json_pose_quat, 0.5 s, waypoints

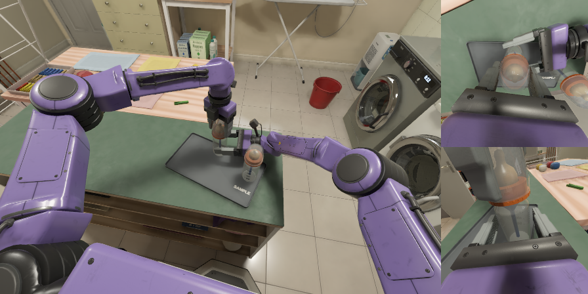R 559 139 68, -10 98 -14, 100 10 1, 73. L 560 136 142, 0 0 -100, -40 -92 0, 59. Base. Camera 123 19 619, 59 16 -79, 25 -97 0
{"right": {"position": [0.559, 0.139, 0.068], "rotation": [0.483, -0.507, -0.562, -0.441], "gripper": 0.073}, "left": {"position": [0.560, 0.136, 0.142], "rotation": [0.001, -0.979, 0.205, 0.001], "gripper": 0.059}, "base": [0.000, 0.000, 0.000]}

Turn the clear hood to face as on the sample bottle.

{"right": {"position": [0.563, 0.104, 0.074], "rotation": [0.483, -0.506, -0.562, -0.441]}, "left": {"position": [0.560, 0.137, 0.143], "rotation": [-0.003, -0.997, -0.076, -0.001], "gripper": 0.052}}
